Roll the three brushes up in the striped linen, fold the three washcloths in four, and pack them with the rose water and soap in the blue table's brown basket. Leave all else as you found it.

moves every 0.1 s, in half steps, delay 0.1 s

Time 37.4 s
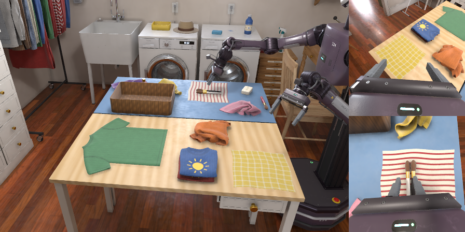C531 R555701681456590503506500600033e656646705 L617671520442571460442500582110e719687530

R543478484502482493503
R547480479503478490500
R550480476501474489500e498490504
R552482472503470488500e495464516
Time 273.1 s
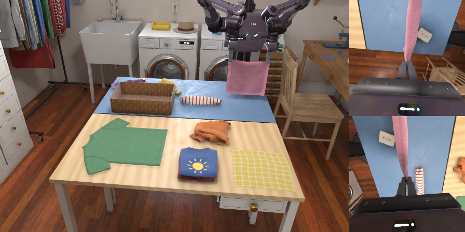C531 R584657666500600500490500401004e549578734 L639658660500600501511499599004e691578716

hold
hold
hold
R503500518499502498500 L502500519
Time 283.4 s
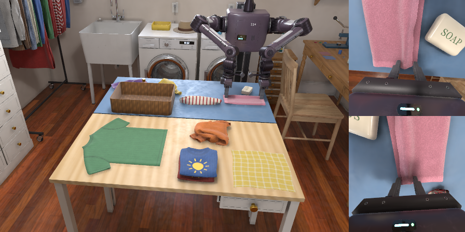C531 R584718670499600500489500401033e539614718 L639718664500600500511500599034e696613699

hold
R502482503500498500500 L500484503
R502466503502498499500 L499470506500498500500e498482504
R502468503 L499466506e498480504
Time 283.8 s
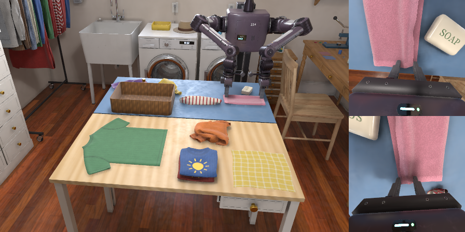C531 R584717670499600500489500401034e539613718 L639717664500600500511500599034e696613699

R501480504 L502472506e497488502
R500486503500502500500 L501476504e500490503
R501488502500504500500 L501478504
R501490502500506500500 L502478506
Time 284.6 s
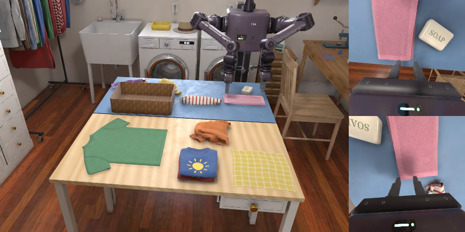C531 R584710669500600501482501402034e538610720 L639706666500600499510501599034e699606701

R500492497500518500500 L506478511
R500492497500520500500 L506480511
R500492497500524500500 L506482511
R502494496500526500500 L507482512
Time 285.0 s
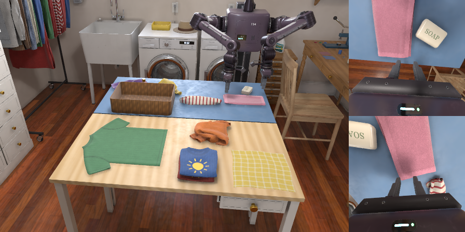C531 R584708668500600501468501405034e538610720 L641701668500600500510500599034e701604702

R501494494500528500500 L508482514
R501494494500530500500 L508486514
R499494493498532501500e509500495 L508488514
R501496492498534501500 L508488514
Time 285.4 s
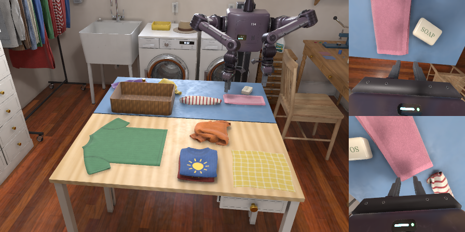C531 R584707667500600501451501413034e538612719 L642698670500600500510501599034e704602704

R502496493500534500503 L510488513
R502498493500534500500 L511492514
R499498493500534500500 L509494515
R500498490500536500500 L509494515
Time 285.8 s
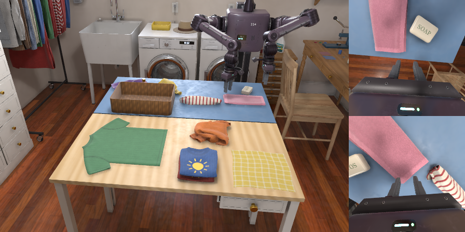C531 R585707665500600500430500429034e539613718 L644696673500600500510500599034e707601705

R500496490499536498500 L510494513e506492505
R501498492500536500500 L511496514
R499498493500534500500 L509498515
R502500496498520501500
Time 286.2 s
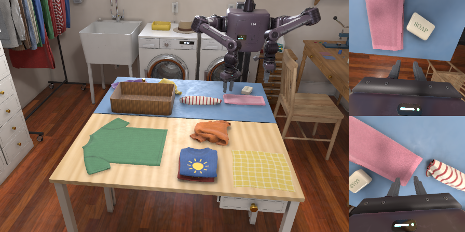C531 R585707662500600501411501454037e540615717 L646695676500600500510500599034e709600706

L502498503
R501498502500500500500
hold
R500498503500502500500
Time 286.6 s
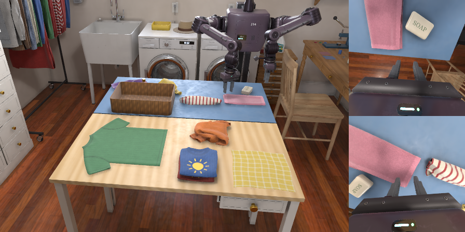C531 R585707661500600500409500459037e540615717 L647695676500600500510500599034e710600707

R501500502500512500500e509492498
R500500500500522500500e515486496
R502502499500528500500
R503506500500532500500
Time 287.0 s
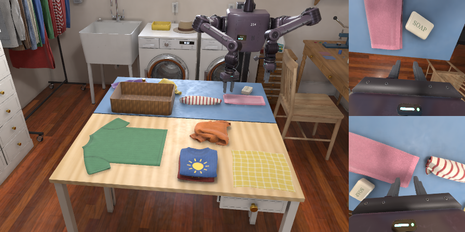C531 R585707661500600500405500470037e541614717 L647695676500600500510500599034e710600707

R503512500500534500500
R503514498500532500500
R503518498500530500500
R503520500500526500500
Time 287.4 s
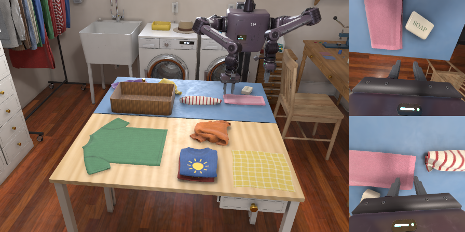C531 R585710660500600500400500494037e542616716 L647695676500600500510500599034e710600707

R502522503500520500500
R502524503498514501500
R501524502498510501500
R502522503500506500500
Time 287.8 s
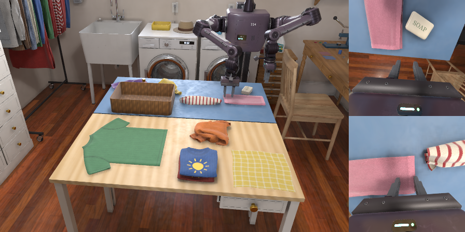C531 R586715660500600500400500508037e543620715 L647695676500600500510500599034e710600707

R501512502
hold
R500498503499500498497
R500498503499500498496
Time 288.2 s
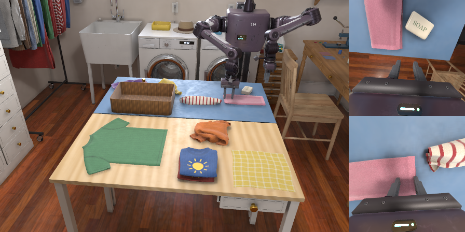C531 R586718660500600500401500510037e543622715 L647695676500600500510500599034e710600707

R500498503500500500509
hold
hold
hold
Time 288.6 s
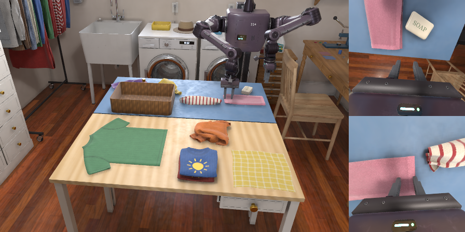C531 R586718660500600500401500510033e543622715 L647695676500600500510500599034e710600707

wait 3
R501500502
R501504502
R500506503
R500506503
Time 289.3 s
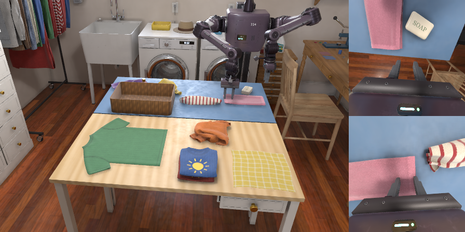C531 R586718660500600500401500510036e543623715 L647695676500600500510500599034e710600707

R500506503500500500494
hold
hold
hold
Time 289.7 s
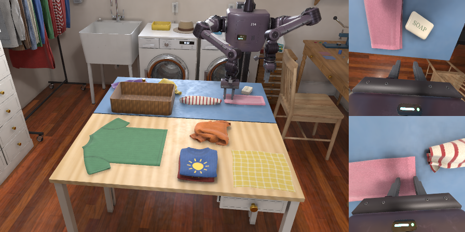C531 R586719660500600500401500510033e543623715 L647695677500600500510500599034e710600707

R500504503
hold
R500506503500500500496
hold
hold
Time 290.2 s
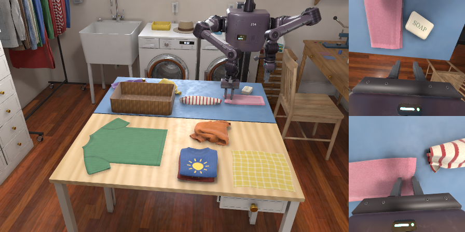C531 R586719660500600500401500510026e543623715 L647695677500600500510500599034e710600707

hold
R500504503500500500494
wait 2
R498506504
R498506504500500500495
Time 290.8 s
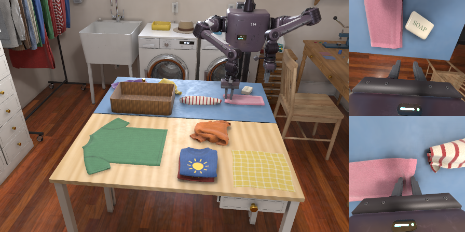C531 R586719660501600500401501510021e543623715 L647695676500600500510500599034e710600707

R498504504
hold
hold
R500506503501502502495
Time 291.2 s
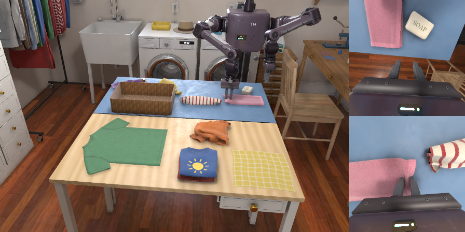C531 R586719660501600500401501510016e543623715 L647695676500600500510500599034e710600707

hold
R498506504500500500500
hold
R500504503500500500496
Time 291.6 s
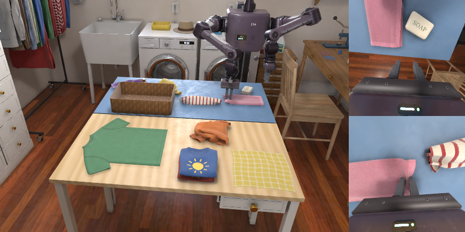C531 R586719660500600500401500511012e543623715 L647695677500600500510500599034e710600707

hold
R498506504
hold
R498506504501500502497
hold
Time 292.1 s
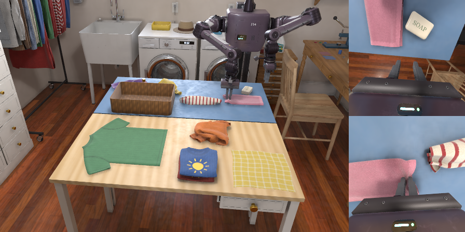C531 R586719660500600500401501511005e543623715 L647695677500600500510500599034e710600707

hold
R497504502500500500500
R497504502500500500497
R498506504
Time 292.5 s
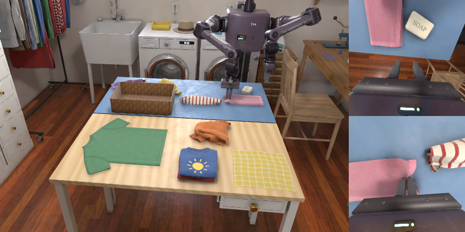C531 R586719660500600500401500510004e543623715 L647695677500600500510500599034e710600707

hold
R497506502500500500504
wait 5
R498498504
R498492504501500502500
R500486503
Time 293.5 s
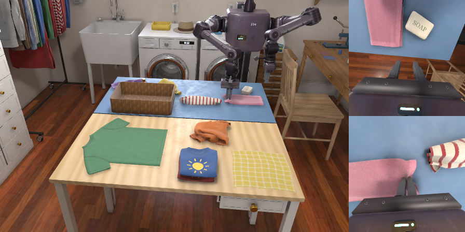C531 R586719660500600500401500510004e543623715 L647695676500600500510500599034e710600707

R504478502
R507472502
R507470502
R508474501e515482496
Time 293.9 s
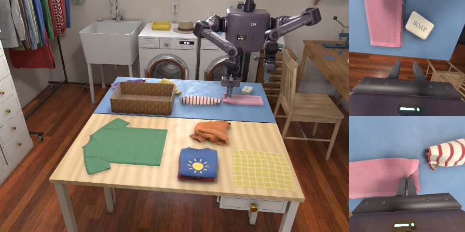C531 R587715660500600500401500510004e543621715 L647695676500600500510500599034e710600707

R511478501e515482496
R510480503e515484496
R508484501e515486496
R504492502e512494496
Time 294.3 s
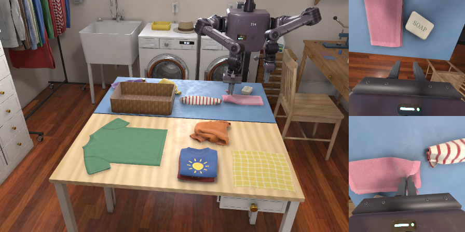C531 R589710660500600500401500510004e545617715 L647695676500600500510500599034e710600707

hold
hold
hold
R497504502
R494510502
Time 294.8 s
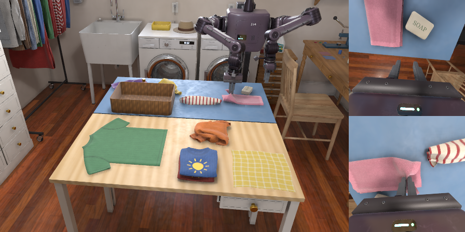C531 R589709660500600500401500510004e545616715 L647695676500600500510500599034e710600707

R492516503
R491520502
R491524502
R491524505500502500500
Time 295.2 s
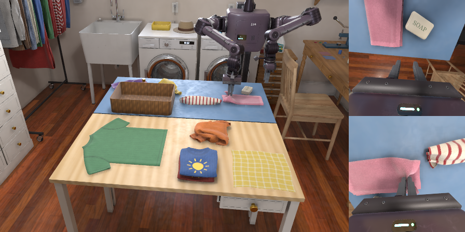C531 R588712660500600500401500510004e545618715 L647695676500600500510500599034e710600707

R492520503
R494514502
hold
hold
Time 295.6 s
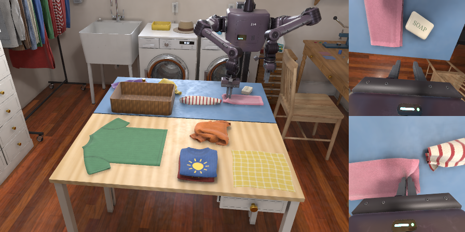C531 R586717660500600501401500511004e544620715 L647695676500600500510500599034e710600707

hold
hold
R497498502499500498510
R494498505499498498519
R491500505
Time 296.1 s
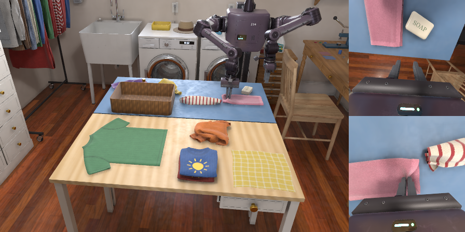C531 R586717660500600500401500511004e543620715 L647695676500600500510500599034e710600707

R492500503500500500529
hold
R504498502500500500515
R510496503
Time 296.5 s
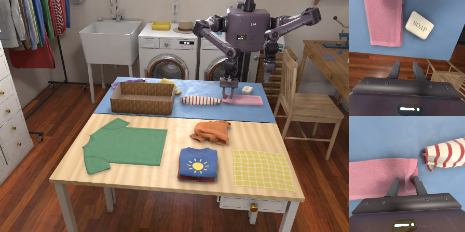C531 R585717660500600500401500511039e542620715 L647695676500600500510500599034e710600707

R511496501500500500506
R511498501
R508502501498500501503
R507504502
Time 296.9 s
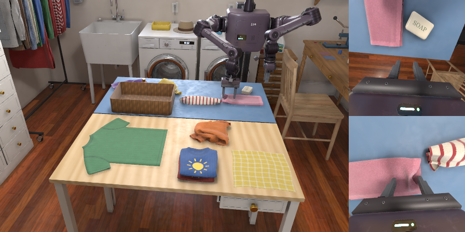C531 R587717660500600500401500511058e543621715 L647695676500600500510500599034e710600707

R504504502500500500500
hold
hold
hold
R500500503499500496500
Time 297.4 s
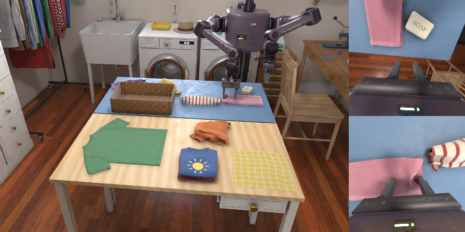C531 R588718660500600500401500511061e544621714 L647695676500600500510500599034e710600707

R500500503499500493500
R500500503500500490500
R500500503498500491500
R500500503499500496500
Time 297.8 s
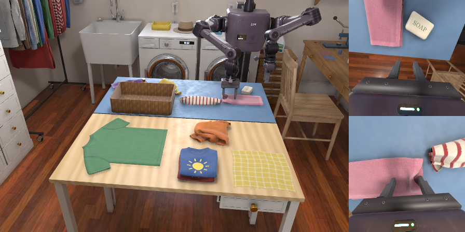C531 R588718660505600500401505511061e542622715 L647695676500600500510500599034e710600707

hold
hold
hold
hold
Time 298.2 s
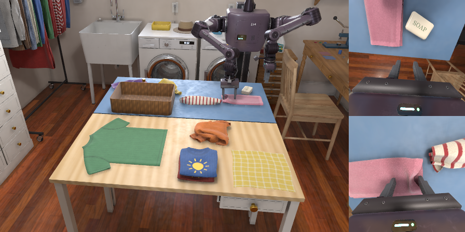C531 R588718660507600499401507510061e540622716 L647695676500600500510500599034e710600707

hold
R501500502
R501502502
R500504503
R500504503
R500504503500500500494
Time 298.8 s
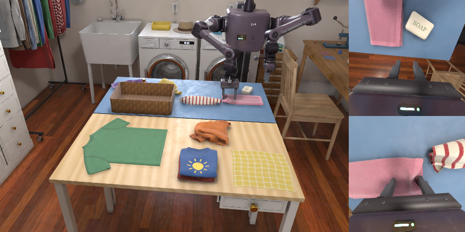C531 R588719660507600499401507510061e541623716 L647695676500600500510500599034e710600707

hold
R501506502500500500494
hold
hold
hold
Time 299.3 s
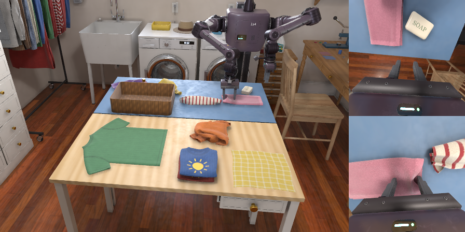C531 R588719660506600499401506511055e541623716 L647695677500600500510500599034e710600707

R500504503500500497494
R500506503
hold
hold
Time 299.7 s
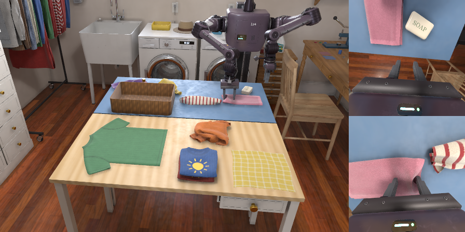C531 R588719660507600499401507511050e541623716 L647695677500600500510500599034e710600707

R501506504500500500494
hold
hold
hold
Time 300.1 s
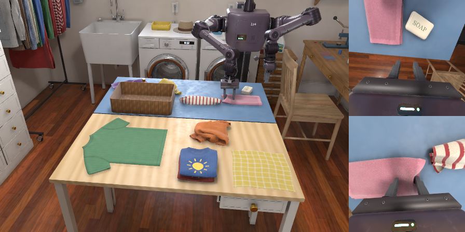C531 R588719660507600499401507511044e541623716 L647695676500600500510500599034e710600707

R500506503500500500495
hold
hold
hold
R500506503502500499494
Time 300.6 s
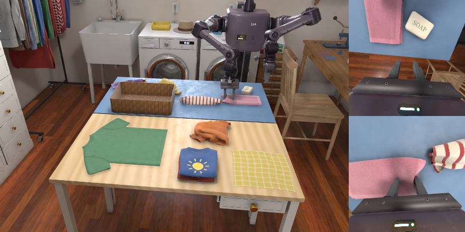C531 R588719660506600499401507511039e541623716 L647695677500600500510500599034e710600707

hold
hold
hold
R501506504500500500495
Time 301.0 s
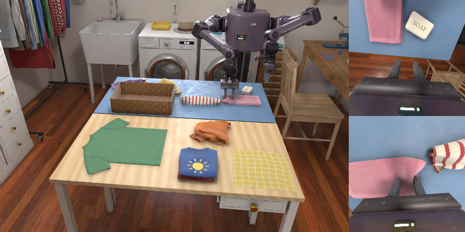C531 R588719660507600500401507511034e541623716 L647695677500600500510500599034e710600707

hold
hold
hold
R500506503500500500494
hold
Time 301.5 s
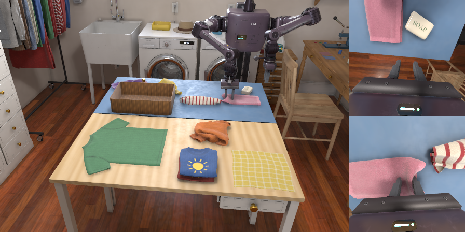C531 R588719660507600499401507511029e541623716 L647695677500600500510500599034e710600707

hold
hold
R498506504500500500494
hold
hold
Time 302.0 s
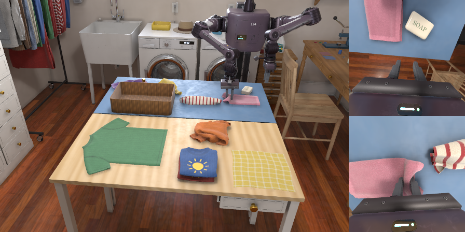C531 R588719660507600499401507510018e541623716 L647695677500600500510500599034e710600707

hold
R498506504500500500494
hold
hold
R498508504
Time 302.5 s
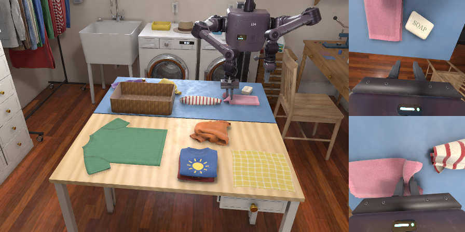C531 R588719660508600499401508510014e540623716 L647695677500600500510500599034e710600707

R498508504501500502495
hold
R497506502
hold
R498508504500500500496
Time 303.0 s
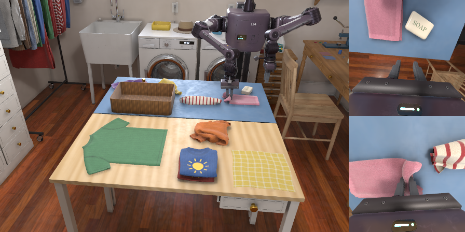C531 R588719660507600499401507510012e541623716 L647695677500600500510500599034e710600707

hold
R497506502
hold
R497506502501500502497
R497506502501500502497
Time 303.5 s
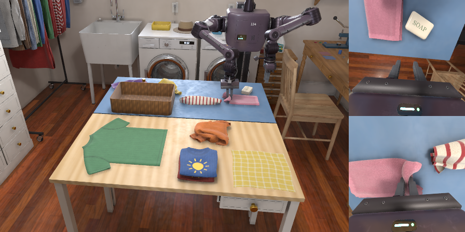C531 R588719660508600499401508510010e540623716 L647695677500600500510500599034e710600707

R497506502500500503497
R498506504498500501497
R498506504500500500497
hold
